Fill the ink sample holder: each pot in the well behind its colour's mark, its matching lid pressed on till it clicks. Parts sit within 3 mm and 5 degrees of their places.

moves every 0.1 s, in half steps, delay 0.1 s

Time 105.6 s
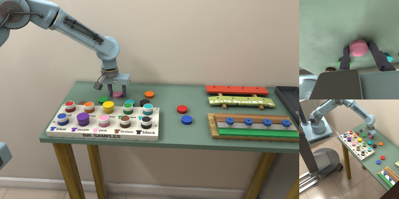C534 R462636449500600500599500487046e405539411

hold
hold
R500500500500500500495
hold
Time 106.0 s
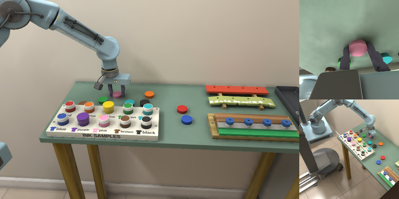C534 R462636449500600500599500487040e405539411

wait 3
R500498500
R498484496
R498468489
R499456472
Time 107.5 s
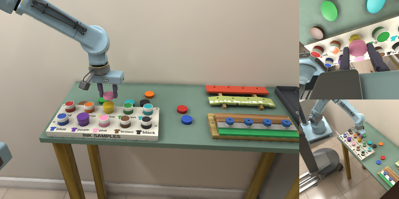C534 R459616416500600500599500487040e394522390

R497512425
R498516450
R497516470
R498514486
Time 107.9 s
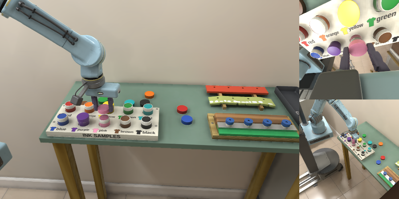C534 R458618400500600500599500487040e393520383

R501510496
hold
hold
hold
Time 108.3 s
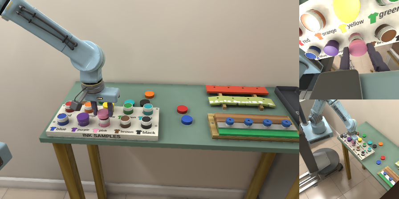C534 R458621398500600500599500487040e394520383

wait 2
R500506500
R500514500e509504494
R500518500
R498516499
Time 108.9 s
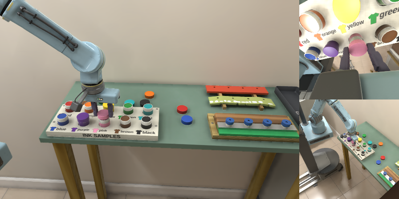C534 R458622398500600500599500487040e395521382

R499514502
R500512500
hold
hold
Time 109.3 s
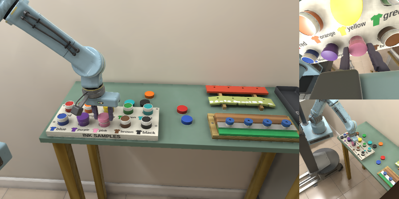C534 R458625398500600500599500487040e397522382

hold
R500500500500500500510
R500500500500500500506
hold
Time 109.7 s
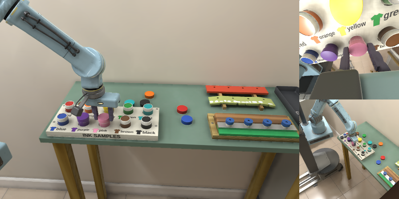C534 R458625398500600500599500487044e397522382

hold
R500498500
R499482502
R500468500
R518474499
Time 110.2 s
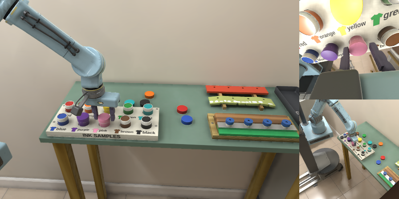C534 R458624398500600500599500487046e396521382

R538492496500500500479
R534506495
R515512496
R504520498
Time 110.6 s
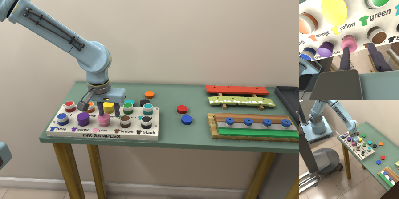C534 R463621397500600500599500487031e398523382

R503524500
R500528500
R501536498
R501538498
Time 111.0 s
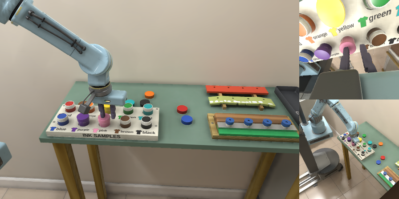C534 R464623397501600501599499487025e399523382

hold
hold
R501518498
R500500500
R503488502
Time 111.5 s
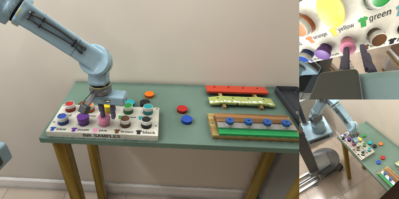C534 R464623397500600500599500487025e399524382

R506480509500500500521
R513480525
R523488543
R536496562
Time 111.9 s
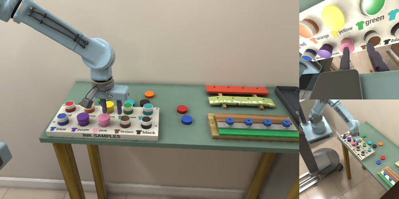C534 R466619401500600500599500487045e399524383

R545500577
R549506587
R551512589
R554518591
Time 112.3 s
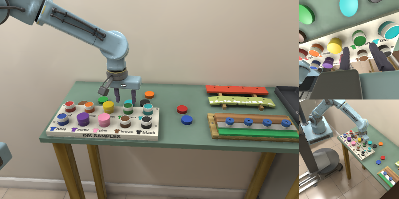C534 R477620420500600500599500487046e408533394

R553522593
R551522592
R550522586
R545524577
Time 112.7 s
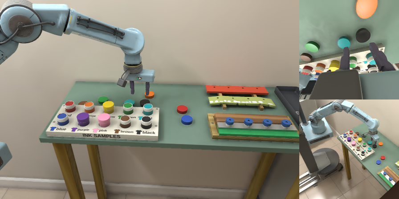C534 R487624437500600500599500487046e415545403

R536524565
R525520544
R515516526
R507508510
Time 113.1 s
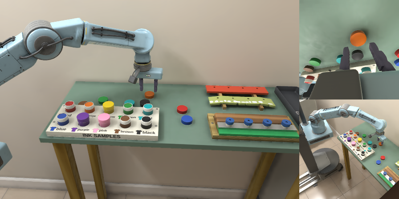C534 R494629449500600500599500487046e422562412

R503502502
hold
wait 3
R500510500
R502522501
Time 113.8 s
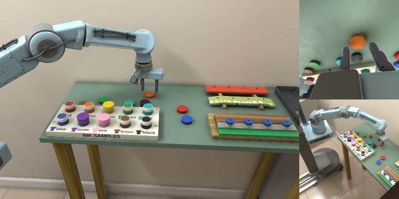C534 R495629450500600500599500487046e423564413

R502530501
R500528500
R500518500
R502508501
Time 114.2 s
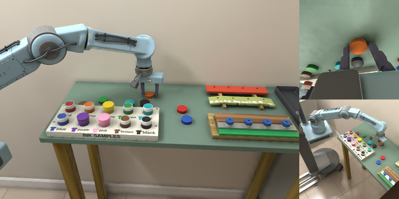C534 R495635450500600500599500487046e424566413

hold
hold
R498500499500500500492
hold
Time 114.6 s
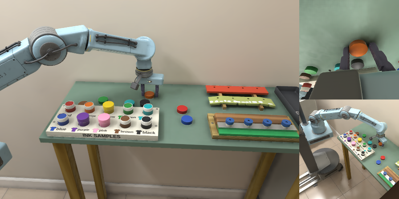C534 R495636450500600500599500487046e424566413

R501500498
hold
R502500501500500500496
hold
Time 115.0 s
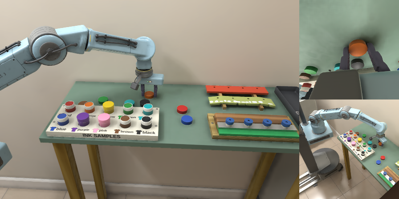C534 R495636450500600500599500487040e424567413

hold
hold
R498498499
R497488498
R492474494
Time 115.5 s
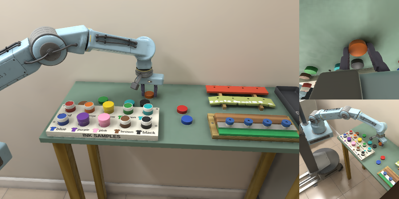C534 R495635450500600500599500487039e424566413

R480464487
R464458478
R447456467
R436458459
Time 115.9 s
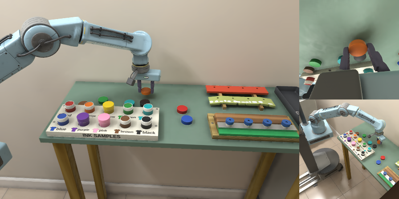C534 R489628446500600500599500487039e418552409

R425460453
R423464452
R421468452
R422474451
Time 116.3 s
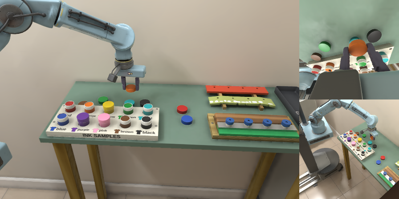C534 R475620438500600501599500487039e408537403

R422484451
R423492452
R423498452
R425504453
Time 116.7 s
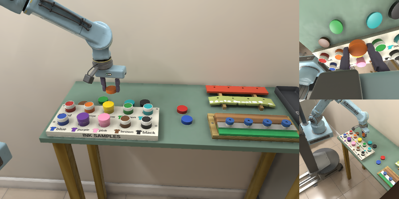C534 R458616427500600500599500487039e395524396

R435510460
R445512466
R464514478
R478514486
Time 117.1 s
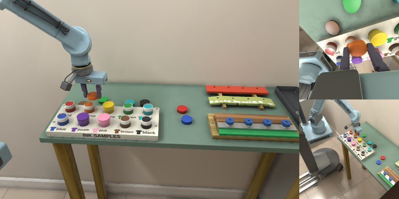C534 R444618419500600500599500487039e385517390

R491512496
R498508499
R500506500
hold
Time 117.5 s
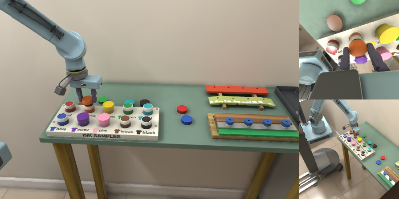C534 R441620417500600500599500487039e384516390

hold
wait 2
R501506498
R501514498
R500518500
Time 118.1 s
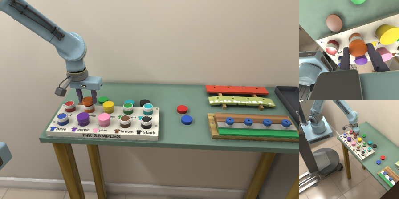C534 R441622417500600500599500487039e385516390

R502516501
R500514500
R500512500
R500506500
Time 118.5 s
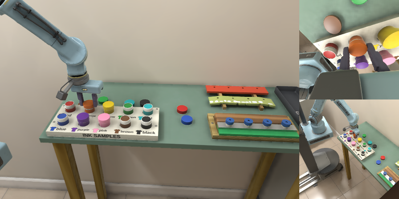C534 R441625417500600500599500487039e387518391

hold
hold
R500502500500500500510
R500502500500500500507
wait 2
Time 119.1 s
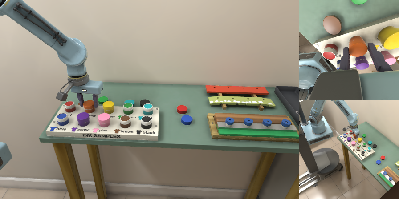C534 R441625417500600500599500487047e387518391

R500490500
R497472500
R508468499
R531482496
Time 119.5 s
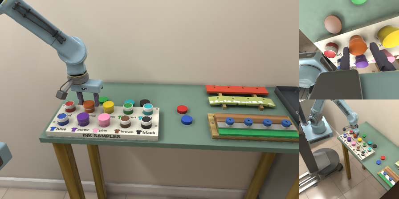C534 R441623417500600500599500487047e386517390

R539500495500500500479
R524508498
R508514499
R503520500
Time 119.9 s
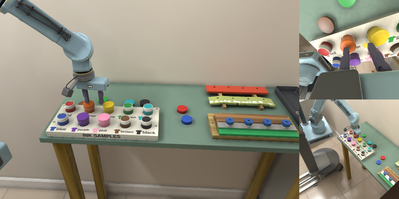C534 R447621416500600500599500487037e388518390

R500526500
R500532500
R500536500
hold
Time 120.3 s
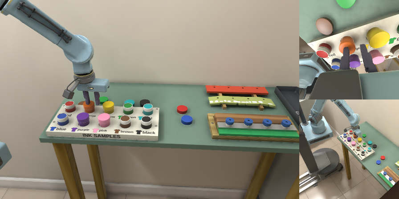C534 R447623416501600501599499487026e390519391

hold
R500518500
R500500500
R500492500
R501486506500500500521
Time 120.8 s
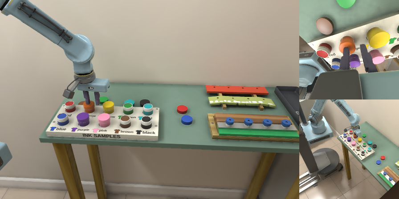C534 R447622416500600500599500487026e389519390

R502484524
R502490547
R503502575
R504516591
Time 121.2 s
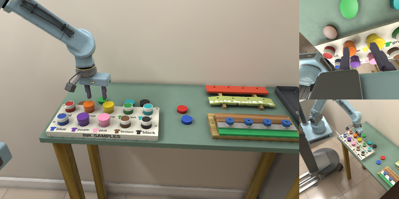C534 R447620423500600500599500486047e389519392

R504528581
R502534560
R503536530
R500532510
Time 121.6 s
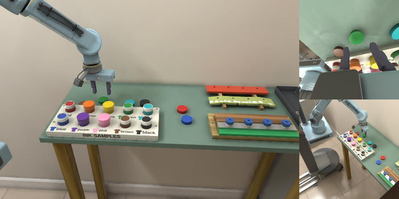C534 R448627439500600500599500487047e394526403

R500518500
R500506500
hold
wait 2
R500510500
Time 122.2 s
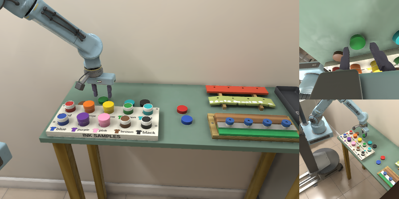C534 R448629439500600500599500487047e395527404

R500520500
R500528500
R500528500
R500520500
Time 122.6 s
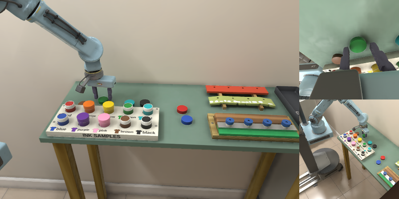C534 R448634439500600500599500487047e397529405

R501510498
hold
hold
R500500500500500500491
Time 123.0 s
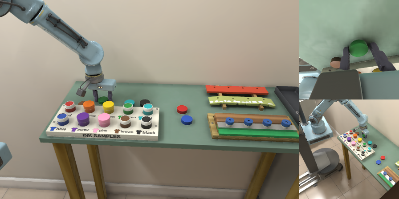C534 R448636439500600500599500487047e398529405

hold
R502500501
hold
R500500500500500500496
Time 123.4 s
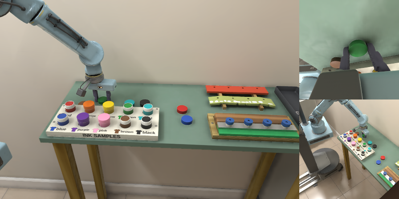C534 R449636439500600500599500487040e398530405

hold
hold
hold
R501496498
R506478495
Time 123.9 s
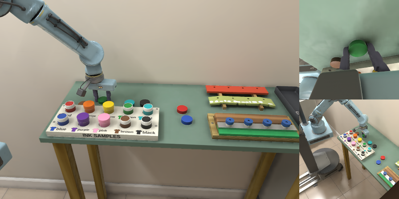C534 R449636439500600500599500486039e398530405

R514456488
R529440475
R544438465
R557442455
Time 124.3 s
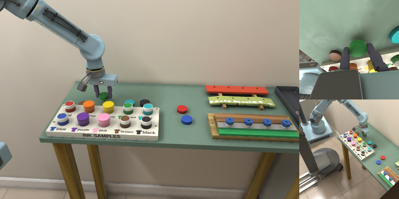C534 R453626435500600500599500487039e396526400

R563448447
R566466442
R568484444
R559502452
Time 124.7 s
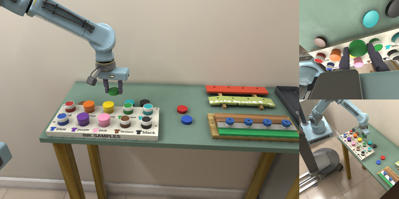C534 R465617425500600500599500487039e399527395

R547510461
R533516473
R521518483
R509514494
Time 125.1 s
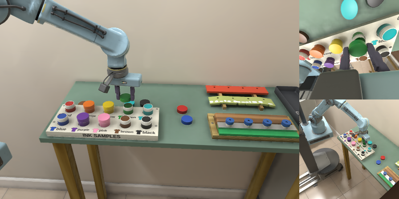C534 R476619416500600500599500487039e407532392

R504510498
hold
hold
hold
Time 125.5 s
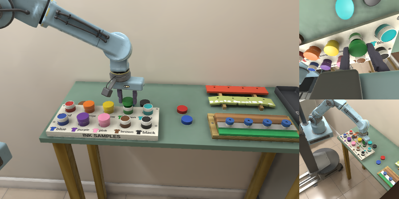C534 R477621415500600500599500487039e407532392

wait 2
R500508500
R498516499
R500520500
R500516500
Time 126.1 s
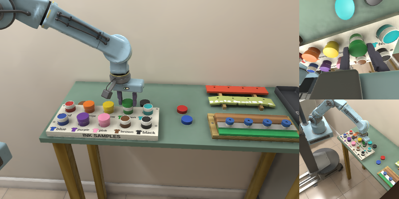C534 R476623415500600500599500487039e408533392

R500514500
R500512500
hold
hold
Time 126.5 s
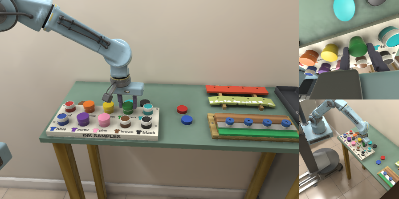C534 R476626415500600500599500486039e409534392

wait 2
R500502500500500500510
R500502500500500500507
R500500500
hold
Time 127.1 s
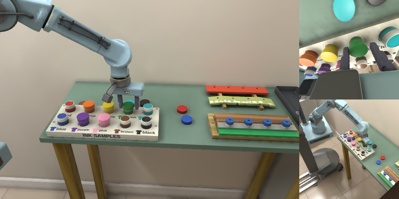C534 R476626415500600500599500487047e409534392

R499488502
R497470500
R508468499
R531484496
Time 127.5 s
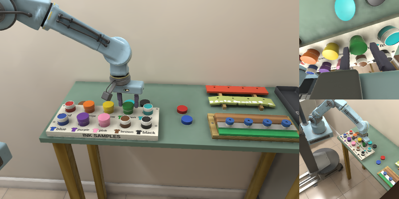C534 R476623415500600500599500487047e408533392

R538502496500500500479
R525508497
R508516499
R503526500
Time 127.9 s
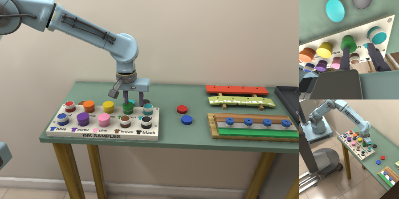C534 R482622415500600500599500487036e411536392

R500530500
R500540500
R500546500
hold
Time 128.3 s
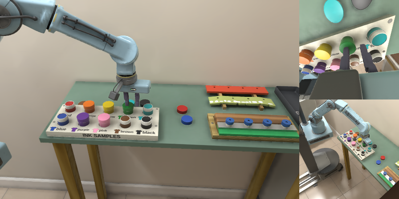C534 R482623415501600501599499487026e412536392

hold
R500522500
R500502500
R500494500
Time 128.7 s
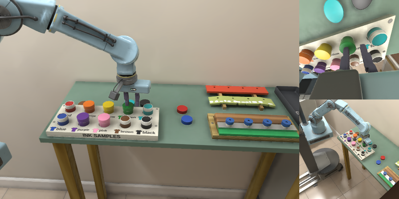C534 R482623415500600500599500487026e412537392

R500488503500500500521
R497486510
R493488520
R486492535
